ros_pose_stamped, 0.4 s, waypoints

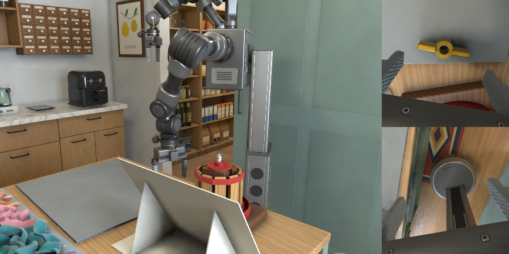R 448 -10 521, 0 0 -100, 0 -100 0, 110. L 172 541 97, 0 -2 -100, -71 -70 1, 108. Base. Camera -219 1647 563, 26 -94 -22, -96 -27 0
right_pose: {position: {x: 0.4480, y: -0.0099, z: 0.5213}, orientation: {x: -1.000, y: -0.001, z: -0.002, w: 0.000}}
right_gripper: {position: 0.1100}
left_pose: {position: {x: 0.1723, y: 0.5408, z: 0.0975}, orientation: {x: 0.923, y: -0.386, z: 0.001, w: 0.008}}
left_gripper: {position: 0.1082}
base: {forward: 0.0000, left: 0.0000, turn_left: 0.000}

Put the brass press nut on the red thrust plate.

right_pose: {position: {x: 0.4478, y: -0.0097, z: 0.5213}, orientation: {x: -1.000, y: -0.001, z: -0.002, w: 0.000}}
left_pose: {position: {x: 0.1768, y: 0.5395, z: 0.0316}, orientation: {x: 0.927, y: -0.375, z: -0.001, w: 0.002}}
base: {forward: -0.0001, left: 0.0000, turn_left: 0.000}
